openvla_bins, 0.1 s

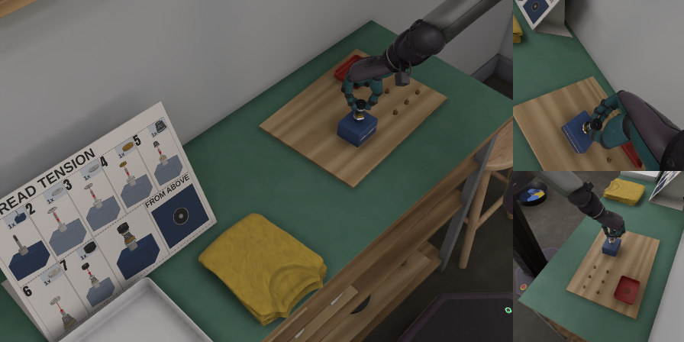R 241 -157 1545, 1 65 76, -95 -23 21, 15, tips 14 29 125, 24 59 125, 6 60 125, -10 40 58, -21 40 53. Base. Camera 1186, 0 -65 -76

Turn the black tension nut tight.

128 128 128 129 155 158 0 128 128 128 128 128 128 128 128 128 128 128 128 128 128 128 128 128 128
